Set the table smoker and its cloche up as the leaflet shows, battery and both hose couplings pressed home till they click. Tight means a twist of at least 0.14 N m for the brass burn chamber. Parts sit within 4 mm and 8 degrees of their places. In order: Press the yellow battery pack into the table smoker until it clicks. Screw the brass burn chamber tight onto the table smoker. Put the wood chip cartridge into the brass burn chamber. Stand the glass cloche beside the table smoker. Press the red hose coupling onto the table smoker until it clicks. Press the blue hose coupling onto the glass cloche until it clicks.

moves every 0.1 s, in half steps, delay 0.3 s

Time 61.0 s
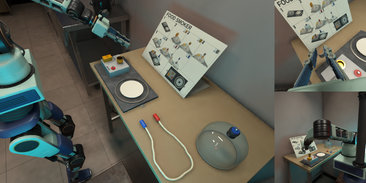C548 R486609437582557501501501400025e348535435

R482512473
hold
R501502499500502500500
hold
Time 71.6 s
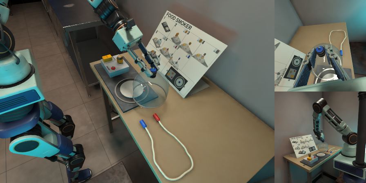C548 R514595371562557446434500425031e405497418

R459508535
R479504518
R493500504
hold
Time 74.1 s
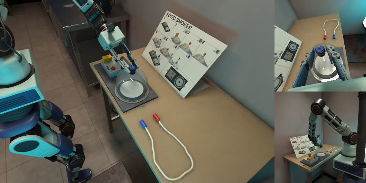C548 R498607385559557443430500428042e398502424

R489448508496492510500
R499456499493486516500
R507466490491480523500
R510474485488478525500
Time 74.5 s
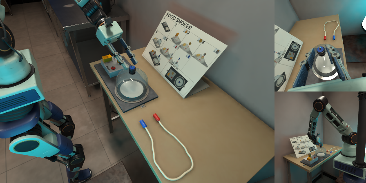C548 R495599387559558443432498427042e395493415

R514474483488478525500
R514476483490478527500
R513476482490476527500
R514478480488476525500
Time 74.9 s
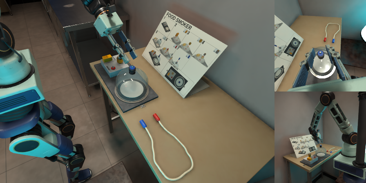C548 R497592385556564448445481418042e399484401

R516482479490476524500
R519484479491474525500
R520486475491472525500
R520490472491472523500
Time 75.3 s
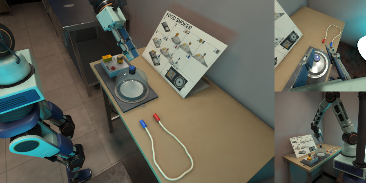C548 R500587381551571452466465412042e402479390

R521492470493470521500
R523494472493470521500
R524496468494470520500
R526500466496468521500
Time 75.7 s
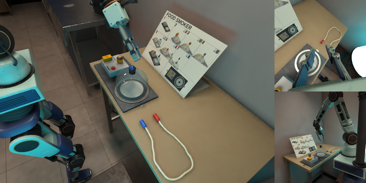C548 R504584375547578458492456410042e405477382

R526500466496468521500
R526500466494470520500
R527500468494468520500
R524502468496468521500
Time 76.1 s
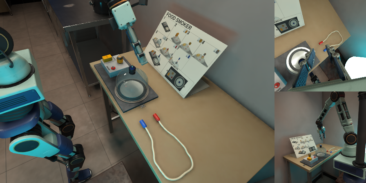C548 R510584368543584465521454414042e409477377

R524500465496468521500
R524500465494468520500e534508472
R524502468494468520500e537508464
R519500473496476516500e530508471
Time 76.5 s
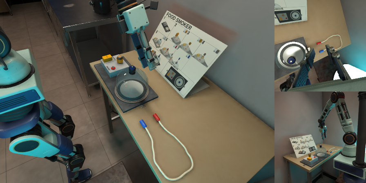C548 R515584361536589472547456423042e415478374

R509500489499488507500
hold
hold
hold
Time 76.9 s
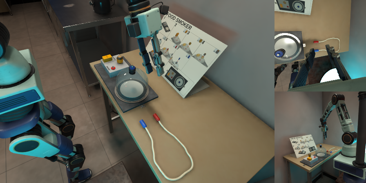C548 R520584355529592475567462436042e421479368

R509504486499488507500
R517508475497472514500e530510471
R520514472498466518500e537512455
R519518476500466517500e534514455
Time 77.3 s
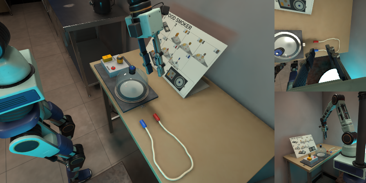C548 R520584355529592476568462437042e422480368

R516522482500466514500e531516458
R513526485501466513500e527516459
R510530485503464511500e526516458
R509534489504464510500e524516456
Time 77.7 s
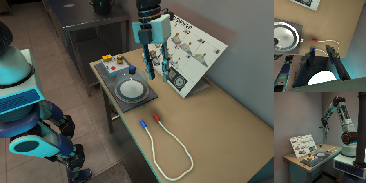C548 R524588350523596481586471457042e430483358

R506536492507466510500e524518454
R506538492507464510500e524524445
R504538493506464509500e525528439
R504538493506464509500e526532435
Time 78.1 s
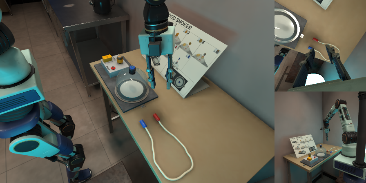C548 R526594347518598489596480482042e436487349

R506538492507466510500e526538432
R506538492507466510500e526546432
R504538493508464509500e526552432
R504538493507464507500e526556435
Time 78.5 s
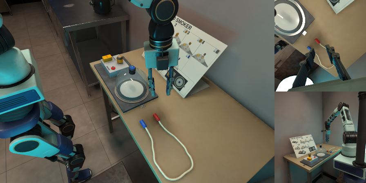C548 R527603346512599498599488508042e442494335

R506540492506466509500e527560442
R506540492507466510500
R506538494507464510500
R506538494506464509500
